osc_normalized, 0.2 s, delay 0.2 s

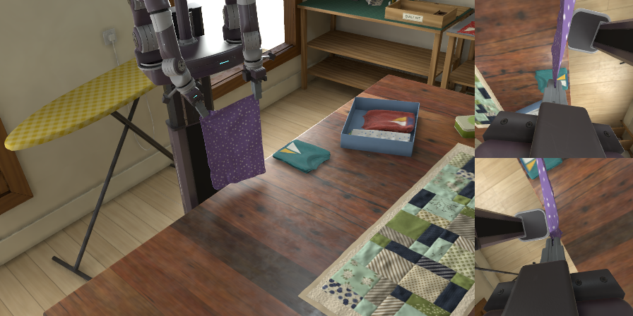R 329 -111 382, 1 37 -93, 100 0 1, 2. L 328 116 383, 1 4 -100, -100 0 -1, 2. Base. Camera 1781 -642 1214, -76 34 -56, 46 89 -9

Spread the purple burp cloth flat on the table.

[0.005, 0.010, 0.000, 0.000, 0.000, 0.000, 1.00, 0.006, 0.010, -0.003, 0.000, 0.000, 0.000, 0.98, -0.021, -0.028, 0.013]
